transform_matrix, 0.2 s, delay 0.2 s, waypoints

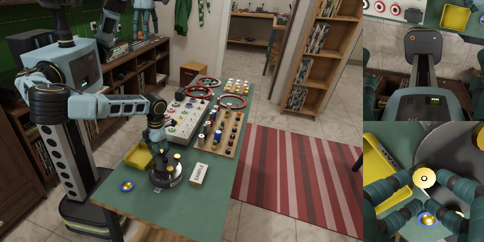R 500 -208 103, 0 0 -100, 72 -69 0, 24, tips 19 -20 130, 19 21 131, -19 8 127, -19 -8 127. L 413 0 510, 0 0 -100, 0 -100 0, 112, tips 19 66 131, 19 -66 131, -19 -66 131, -19 66 131. Base. Camera 702 -812 680, -14 82 -56, 98 19 3
right matrix: 0.691 0.723 0.002 0.500 0.723 -0.691 0.002 -0.208 0.003 0.000 -1.000 0.103; gripper: 0.024; thumb: 0.019 -0.020 0.130; index: 0.019 0.021 0.131; middle: -0.019 0.008 0.127; ring: -0.019 -0.008 0.127
left matrix: 1.000 0.000 -0.001 0.413 0.000 -1.000 0.002 0.000 -0.001 -0.002 -1.000 0.510; gripper: 0.112; thumb: 0.019 0.066 0.131; index: 0.019 -0.066 0.131; middle: -0.019 -0.066 0.131; ring: -0.019 0.066 0.131
base: 0.000 0.000 0.000

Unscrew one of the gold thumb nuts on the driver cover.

right matrix: 0.963 -0.269 0.002 0.494 -0.269 -0.963 0.000 -0.189 0.002 -0.001 -1.000 0.103; gripper: 0.028; thumb: 0.019 -0.023 0.131; index: 0.019 0.023 0.131; middle: -0.019 0.020 0.131; ring: -0.019 -0.020 0.131
left matrix: 1.000 0.000 0.001 0.413 0.000 -1.000 0.002 0.000 0.001 -0.002 -1.000 0.510
base: 0.000 0.000 -0.001
